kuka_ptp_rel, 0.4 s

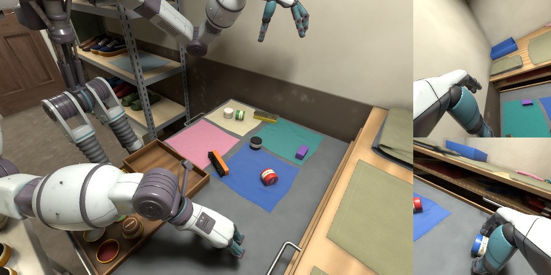R joints 31 30 -27 97 26 -58 37, 701 -177 37, 2 27 -96, 100 -6 0, 66, tips 21 15 153, 30 101 155, 5 102 155. L joints 36 44 5 126 32 -96 29, 633 427 420, 17 4 -98, -96 -22 -18, 119, tips 21 14 152, 30 -130 154, 6 -130 154. Torso joints 526. Base. Camera 804 -412 606, -39 66 -64, 87 50 -2

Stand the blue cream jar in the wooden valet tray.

R: PTP_REL {A1 3.27, A2 -2.57, A3 -5.81, A4 0.85, A5 -14.93, A6 -10.65, A7 1.33}
R: GRIP(66.0)
